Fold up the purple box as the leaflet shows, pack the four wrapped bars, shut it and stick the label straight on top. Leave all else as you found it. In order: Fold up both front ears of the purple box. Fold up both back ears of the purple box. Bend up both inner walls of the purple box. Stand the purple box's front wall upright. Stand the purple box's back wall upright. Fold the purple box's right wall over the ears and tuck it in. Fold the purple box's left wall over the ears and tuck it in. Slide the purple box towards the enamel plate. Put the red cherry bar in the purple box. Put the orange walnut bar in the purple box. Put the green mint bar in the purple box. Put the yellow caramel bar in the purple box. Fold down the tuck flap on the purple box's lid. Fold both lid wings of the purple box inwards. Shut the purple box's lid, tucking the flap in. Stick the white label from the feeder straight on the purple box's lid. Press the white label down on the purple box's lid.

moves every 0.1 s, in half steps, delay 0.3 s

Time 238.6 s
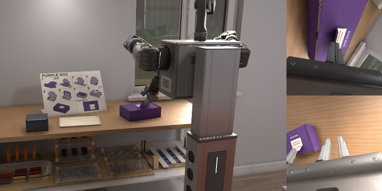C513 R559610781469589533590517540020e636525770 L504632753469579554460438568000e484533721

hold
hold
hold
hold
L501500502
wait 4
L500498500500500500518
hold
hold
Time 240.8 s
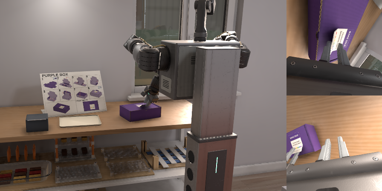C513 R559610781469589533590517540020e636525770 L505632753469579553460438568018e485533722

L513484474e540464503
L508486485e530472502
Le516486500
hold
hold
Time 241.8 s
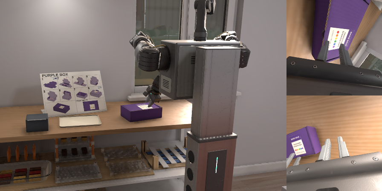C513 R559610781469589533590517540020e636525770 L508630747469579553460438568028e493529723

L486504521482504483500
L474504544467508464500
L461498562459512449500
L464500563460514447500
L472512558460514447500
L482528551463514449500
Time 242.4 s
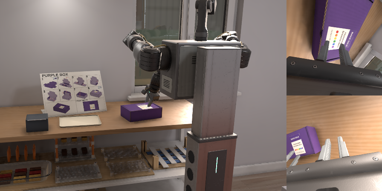C513 R560610781469589533590517540020e636525770 L506631750478587545456450575028e477527719

L490534533476508465500e480542493
L494534515e496530500
L498522501
L499512498
L499500498
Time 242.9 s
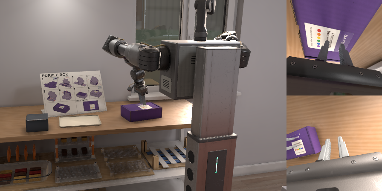C513 R559610781469589533590517540020e636525770 L500635763520597516453495588028e454535709

L502486492
L516484466
L529492441
L526514447
L512528475
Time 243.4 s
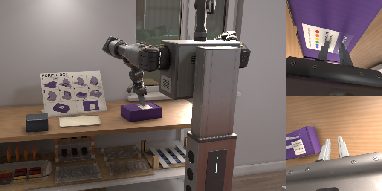C513 R559611781469589533590517540020e636525770 L500636763521596515453496588028e454535709

L502524499e505508504
L499512503e504500503
L499492503
L496468500500502500532
L475438488
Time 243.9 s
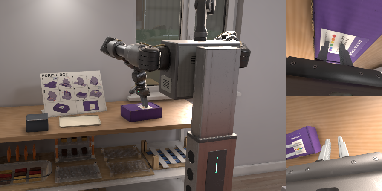C513 R559610781469589533590517540020e636525770 L504637754521596516453496588028e452536707

L452424471
L441416464e448434446
L437418464
L438420465
L443428467
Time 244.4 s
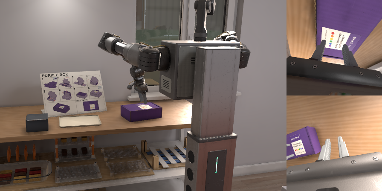C513 R559610781469589533590517540020e636525770 L500627752521596516453496588052e447528703

L464452476
L484480488
hold
hold
hold
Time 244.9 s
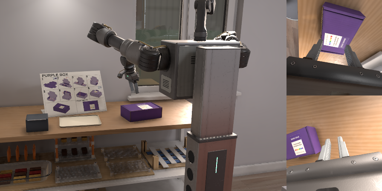C513 R559610781469589533590517540020e636525770 L486609744522596516453496588060e436515688

hold
hold
hold
hold
hold
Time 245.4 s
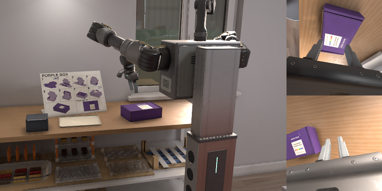C513 R559610781469589533590517540020e636525770 L485609744521596515453496588060e436515688

hold
hold
hold
hold
hold
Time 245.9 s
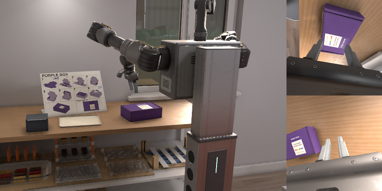C513 R559610781469589533590517540020e636525770 L485609744521596515453496588060e436515688

hold
hold
hold
hold
hold
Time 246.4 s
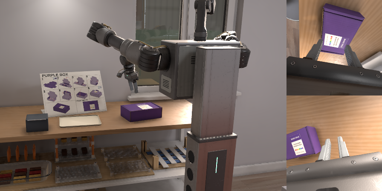C513 R559610781469589533590517540020e636525770 L485609744521596515453496588060e436515688

done
